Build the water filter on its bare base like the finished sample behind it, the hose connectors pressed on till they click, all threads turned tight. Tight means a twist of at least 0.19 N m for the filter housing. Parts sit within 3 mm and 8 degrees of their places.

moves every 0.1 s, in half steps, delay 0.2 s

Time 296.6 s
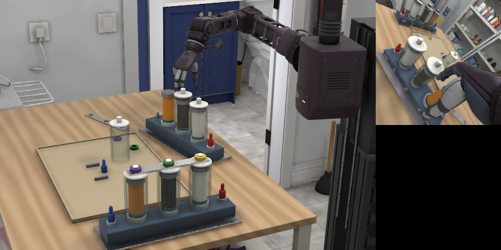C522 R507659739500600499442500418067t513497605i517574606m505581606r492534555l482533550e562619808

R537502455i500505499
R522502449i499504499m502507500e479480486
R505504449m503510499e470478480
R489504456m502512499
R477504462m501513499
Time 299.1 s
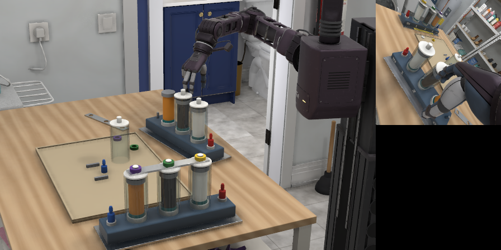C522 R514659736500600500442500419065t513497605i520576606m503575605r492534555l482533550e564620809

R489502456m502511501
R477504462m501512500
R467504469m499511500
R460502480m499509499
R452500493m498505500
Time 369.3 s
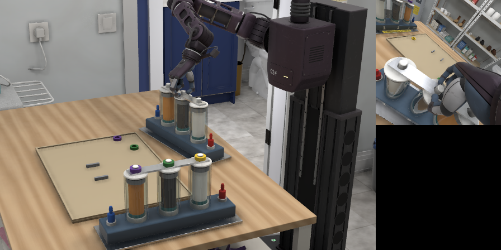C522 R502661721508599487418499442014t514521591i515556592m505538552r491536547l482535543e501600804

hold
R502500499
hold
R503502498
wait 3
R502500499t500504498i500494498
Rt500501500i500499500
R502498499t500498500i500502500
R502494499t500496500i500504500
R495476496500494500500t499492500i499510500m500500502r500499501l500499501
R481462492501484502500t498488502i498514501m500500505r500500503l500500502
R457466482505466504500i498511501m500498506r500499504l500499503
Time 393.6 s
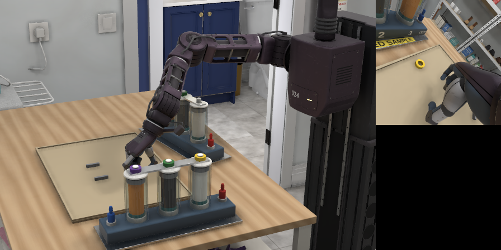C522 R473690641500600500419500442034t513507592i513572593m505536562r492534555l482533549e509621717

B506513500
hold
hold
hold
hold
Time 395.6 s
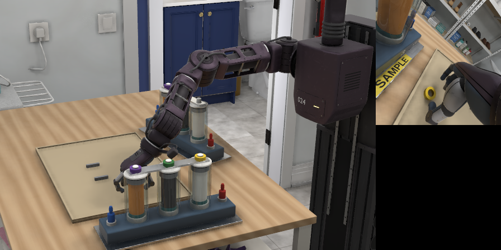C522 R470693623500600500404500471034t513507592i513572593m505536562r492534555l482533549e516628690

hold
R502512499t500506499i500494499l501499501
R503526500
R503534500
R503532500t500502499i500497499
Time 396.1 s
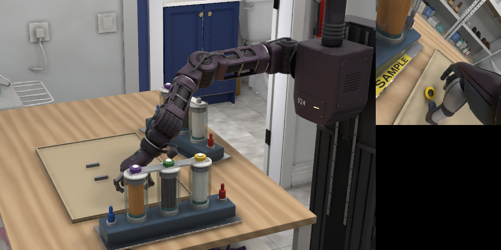C522 R470694623500600500404500471033t513508592i513571593m505536562r492534555l482533550e516629691

R503524500t500501499
R503516500t500504499i500496499m500500499r500500499l500500499
Rt500501500i500499500m500501500r500501500
R503502500i500501500m500500501r500501500
Rm500500501r500500501
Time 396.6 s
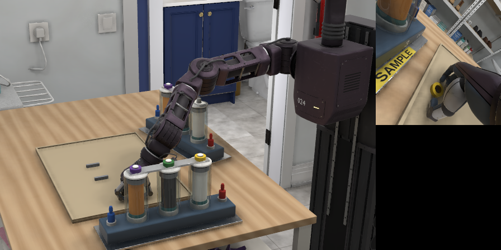C522 R470701623500600500404500471024t513514590i513564591m505536562r492534555l482532550e517634690

Ri500501500
Rl500500501
Rt501505500i500495501
hold
Ri501495500
Ri501495500
Ri501494500
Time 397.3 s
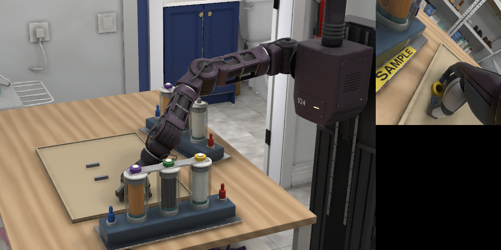C522 R470701623500600500404500471019t514517591i514562592m505537563r492534556l482533550e517634690

Rt500502500
Rt500503500i500495500
Rt500501499i500498499m500500499r500500499l500500499
R502500499t501503498i501496497m500500498r500500498l500500498
Rt501506497i501494496m500500497r500500497l501500498
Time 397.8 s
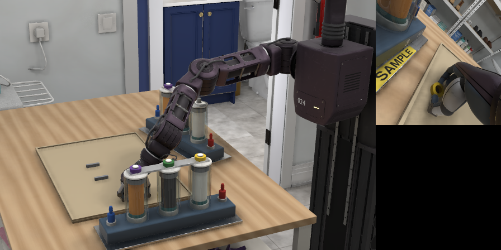C522 R470701623500600500404500471014t514519591i514556592m505537563r492534556l482533550e517634690

Rl501500498
R504496502500498500500t500506498i501493498m500500497r500500497l501501498
R510480510501490502500i501492498m500500497
R518464521500480503500r500500498l500500498
R534450539498464504500m500500497r500500498l500500498
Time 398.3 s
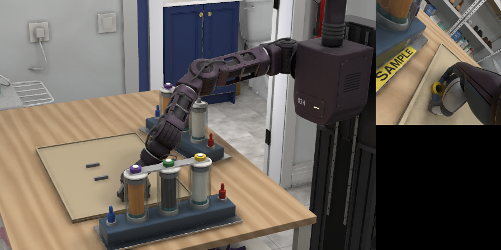C522 R470701623500600500404500471012t514521590i514556591m505537559r492534553l483533548e517634690

R546444555496450505500e462436606
R554438567496440505500m500500497r500500498l500500498
R557438567496436505500
R558440569495434504500
R558438569495434504500m500501498r500501498l500501499
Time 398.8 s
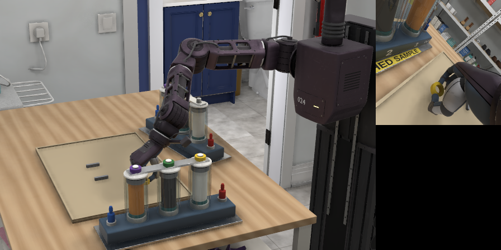C522 R477690633496600498418496443012t514521591i514555592m505537555r492534550l482533545e509622710

R558438569495434504500e509456610
R557438567494436502500e516466605
R556438568493436500500e519488603
R556438568493434500500r499501499l500501499
R556438568493434500500
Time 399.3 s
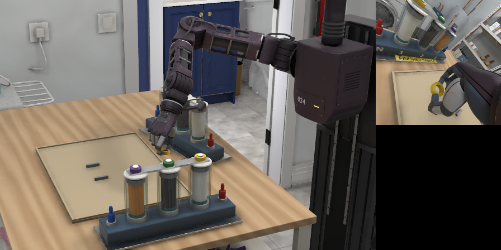C522 R491676649496600491460490409013t514521591i514555592m505538553r492534548l482534543e509612737

R557438567493434500500
R556438565492434499500
R554438567493432498500
R553438565492434496500
R550444560494440495500
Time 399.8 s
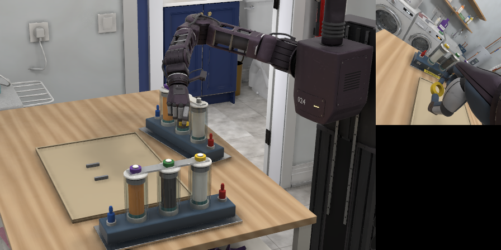C522 R504661665501599484511484402013t514521591i514555592m505538552r491535547l482535543e515616759

R540458547495450496500
R529476536498462497500
R516490518499478498500
R508496507
hold
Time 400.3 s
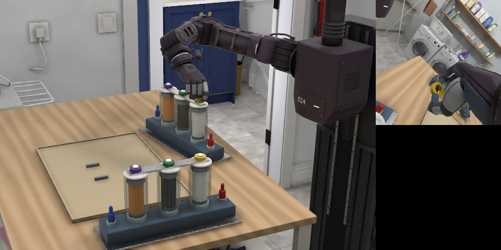C522 R515650679511598482552479418013t514521591i514555592m505538552r491535547l482535543e518619766

hold
B500500495
B499500481
B498499463
B497499449
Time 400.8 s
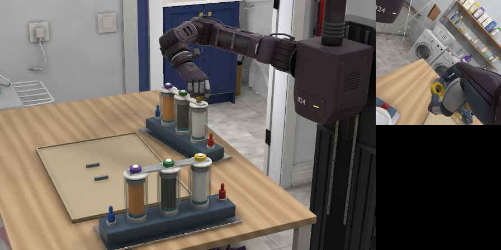C522 R515650681512598482555478419013t514521591i514555592m505538552r491535547l482535543e518619766

B497499443
B498499445
B498499456
B499500475
hold
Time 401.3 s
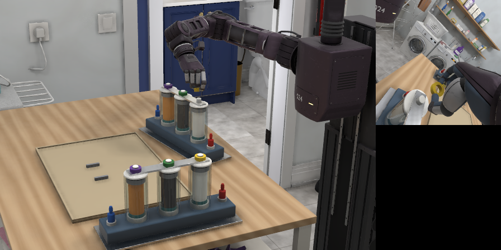C522 R514649702508598480539478410013t514521591i514555592m505538552r491535547l482535543e532619784

hold
hold
hold
hold
hold
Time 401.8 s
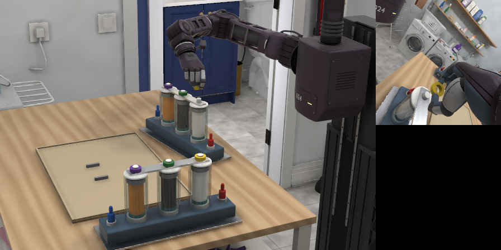C522 R514650705508598480536478409013t514521591i514555592m505538552r491535547l482535543e535619788

hold
R502510499
R503522498
R503528498
R502526499
R502516499
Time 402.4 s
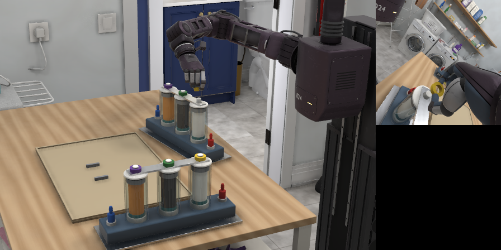C522 R514651705508598480537478409013t514521591i514555592m505538552r491535547l482535543e536620788

R502508499
hold
hold
hold
R502502499
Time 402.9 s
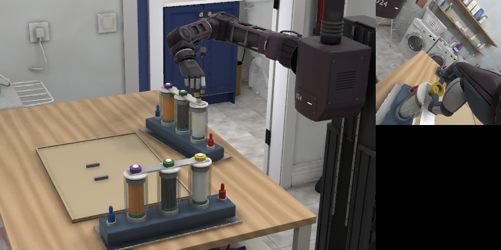C522 R514655705508598480536478409013t514521591i514555592m505538552r491535547l482535543e536621788

R503506498
R503508498
R503508498
R502508496
R504504492
R503502490507502502500
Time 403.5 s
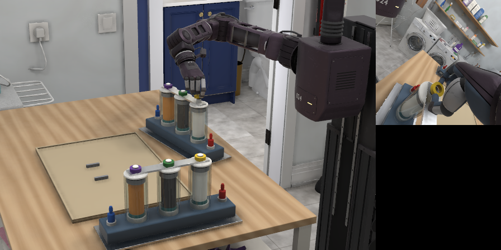C522 R514657705508598480536478409013t514521591i514555592m505538552r491535547l482535543e536621789

R504502492514502505500
R504506495520500507500
R504508495522498509500
R502510496522500509500
R503510498518500507500
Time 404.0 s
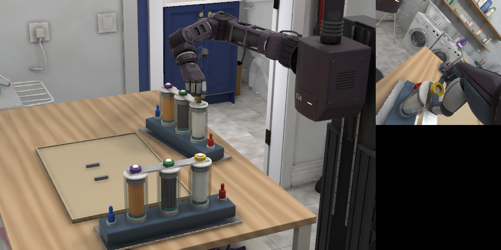C522 R514658704505599489536488408013t514521591i514555592m505538552r491535547l482535543e534620787

R502510499512500506500
hold
hold
hold
R502500499t500503499i501496499
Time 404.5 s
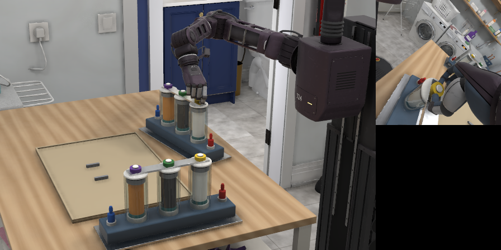C522 R514660704500600500537500407013t514521591i514555592m505538552r491535547l482535543e532618784

R502498499502500499500t501500500i500499500
Rt500498500i500502500
R502494496t499495500i499504500
R505478496t498490500i498511499m500499502r500500501l500500501
R509456498t498486502i498515500m500499506r500499505l500498504e506478501
R516434498t499491501i499511500m500498506r500499504l500499503
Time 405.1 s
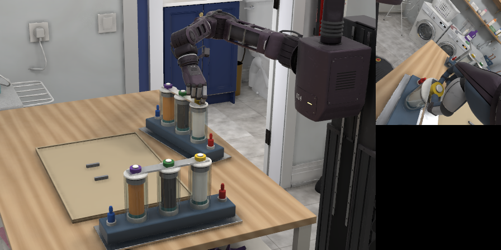C522 R514660704500600500537500407016t514519591i514558592m505538552r491535547l482535543e532618784

R523422498t500496500i500505500m500499506l501498505
R526428498m500500505r500500502
R522446499l501499503
R514470499m500501502r500500502
R506488498r500500502l500500501
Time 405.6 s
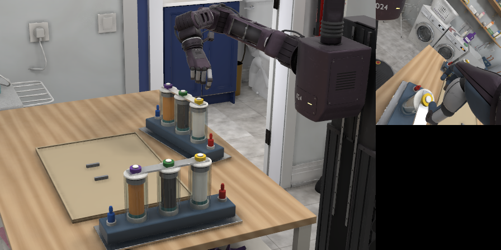C522 R518645704500600500537500407033t513507592i513571592m505536560r491534551l482533548e533612784

Rl500500501
Rr500500502
hold
hold
hold
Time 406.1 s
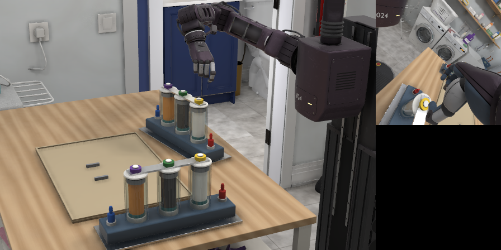C522 R519641704500600500537500407034t513508592i513571592m505537562r491534554l482533550e534611784

hold
hold
hold
hold
hold
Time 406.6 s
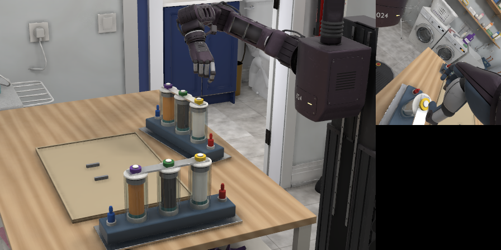C522 R519642704500600500537500407034t513508592i513571592m505537562r491534555l482533550e534611784

done
